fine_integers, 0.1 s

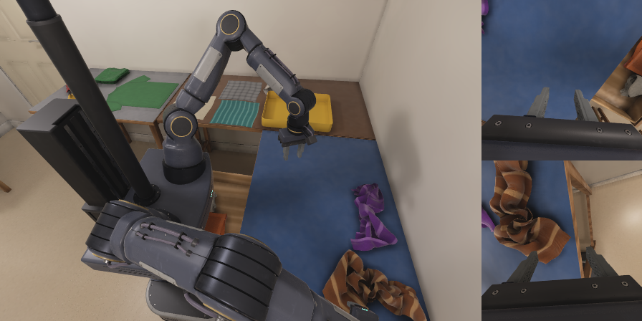R 611 -269 867, 8 37 -93, -16 -91 -38, 83. L 461 219 981, 0 -1 -100, -93 -37 0, 43. Base. Camera 382 -400 1589, -13 68 -72, 99 14 -5
61067,-26947,86735,-27456,2390,-686,8300,46121,21912,98102,25929,-17653,54,4299,0,0,0

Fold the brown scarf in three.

61220,-27568,86678,-26084,2652,-912,8550,46122,21916,98114,25936,-17644,29,4299,1,-1,-1
